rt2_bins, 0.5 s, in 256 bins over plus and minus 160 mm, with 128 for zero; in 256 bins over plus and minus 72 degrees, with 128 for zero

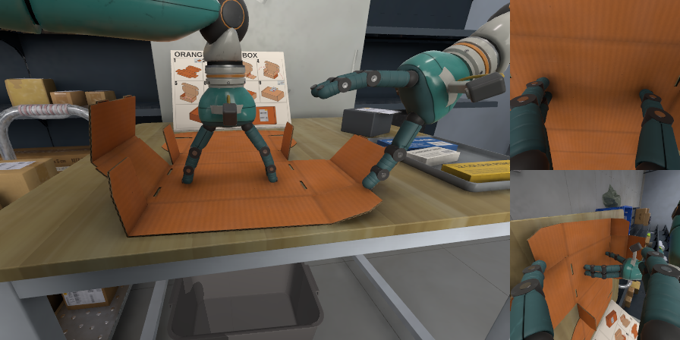R 472 -168 101, 0 84 -54, -1 54 84, 126, tips 0 -81 142, 12 74 147, -12 74 147. L 564 -7 16, 2 -1 -100, 0 100 -1, 126, tips 0 76 146, 12 -74 147, -12 -73 147. Base. Head -6 22. Camera 180 -10 177, 92 -10 -37, -10 -99 0

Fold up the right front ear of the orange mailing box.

0 127 159 152 128 128 128 20 128 133 130 128 128 128 128 128 128 128 128 128 128 128 128 18 128 128 128 128 128 128 128 127 128 128 128 128 128 128
